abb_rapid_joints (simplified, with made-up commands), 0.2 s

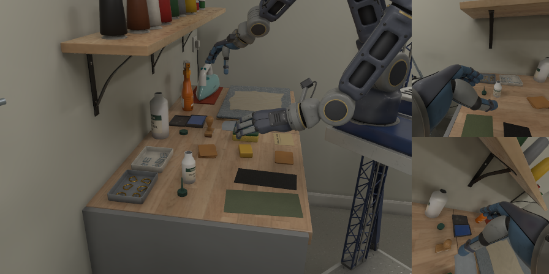R joints 6 24 -56 123 -22 -5 62, 481 -568 271, 21 -18 -96, 5 -98 20, 81, tips 13 -10 103, 18 89 104, 3 90 105, -11 90 102. L joints -2 38 23 122 139 40 -120, 654 -184 206, -9 -77 -63, -96 24 -16, 57, tips 13 -5 105, 18 -74 105, 3 -75 105, -10 -75 102. Torso joints 637. Camera 1215 434 542, -52 -76 -40, -83 56 0
T_ROB_R: MoveAbsJ [6.2,24.4,-56.2,123.4,-22.3,-5.4,61.8], v10, fine, tool0;
T_ROB_R: g_MoveTo 80.6;
T_ROB_R: Set_thumb [12.5,-10.3,103.3];
T_ROB_R: Set_index [17.7,89.0,104.3];
T_ROB_R: Set_middle [3.3,89.6,105.3];
T_ROB_R: Set_ring [-10.5,89.9,102.2];
T_ROB_L: MoveAbsJ [-1.7,37.8,23.3,121.9,138.7,40.0,-119.6], v10, fine, tool0;
T_ROB_L: g_MoveTo 57.0;
T_ROB_L: Set_thumb [12.7,-4.8,104.9];
T_ROB_L: Set_index [17.6,-74.2,105.3];
T_ROB_L: Set_middle [3.1,-74.5,105.3];
T_ROB_L: Set_ring [-10.4,-75.3,102.2];
Set_torso [636.9];

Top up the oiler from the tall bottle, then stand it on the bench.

T_ROB_R: MoveAbsJ [3.2,31.6,-60.1,124.3,-14.1,-13.5,66.9], v150, fine, tool0;
T_ROB_L: MoveAbsJ [-2.4,43.1,24.1,121.1,144.1,46.2,-123.0], v150, fine, tool0;
T_ROB_L: g_MoveTo 57.4;
T_ROB_L: Set_thumb [12.8,-4.5,104.9];
T_ROB_L: Set_index [17.6,-74.2,105.4];
T_ROB_L: Set_middle [3.2,-73.9,105.3];
T_ROB_L: Set_ring [-10.5,-75.3,102.3];
